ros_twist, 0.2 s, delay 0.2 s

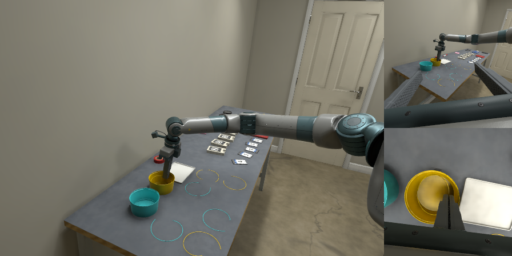R 593 -699 51, 11 -8 -99, -62 -78 0, 1. L 620 54 277, -16 -98 -7, -95 14 27, 128. Camera 804 286 685, -29 -89 -36, -96 29 6

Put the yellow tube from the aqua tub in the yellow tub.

right_twist: {linear: {x: 0.000, y: 0.000, z: 0.000}, angular: {x: 0.00, y: 0.00, z: 0.00}}
right_gripper: {position: 0.004}
left_twist: {linear: {x: 0.000, y: 0.000, z: 0.000}, angular: {x: 0.00, y: 0.00, z: 0.00}}
left_gripper: {position: 0.128}
